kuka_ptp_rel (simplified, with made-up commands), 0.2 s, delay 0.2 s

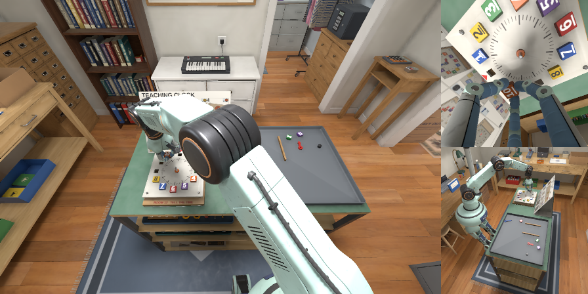R joints -43 49 64 -9 59 -69, 487 437 119, 10 -1 -100, -44 90 -5, 18, tips 0 -19 146, 7 4 146, -20 12 146. Torso joints 304. Base. Head 0 50. Camera 47 210 702, 64 0 -77, 0 -100 0

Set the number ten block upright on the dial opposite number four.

PTP_REL {A1 -0.40, A2 2.39, A3 -1.95, A4 -0.21, A5 -0.36, A6 -0.03}
GRIP(2.6)
